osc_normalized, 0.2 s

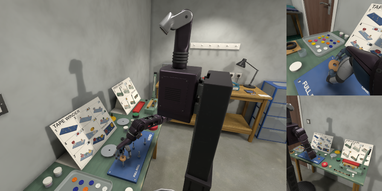R 268 148 73, -29 39 -87, 81 58 0, 19, tips 14 17 91, 14 60 92, 5 37 55, -8 36 49, -18 34 45. Base. Camera -87 598 686, 43 -82 -38, -89 -46 1

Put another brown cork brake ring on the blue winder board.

[0.001, -0.004, -0.029, 0.000, 0.000, 0.000, 0.90, 0.000, 0.000, 0.000, 0.000, 0.000, 0.000, 0.000, 0.000, 0.000, 0.000, 0.000, 0.000, 0.000, 0.000, 0.000, 0.000, 0.000, 0.000]
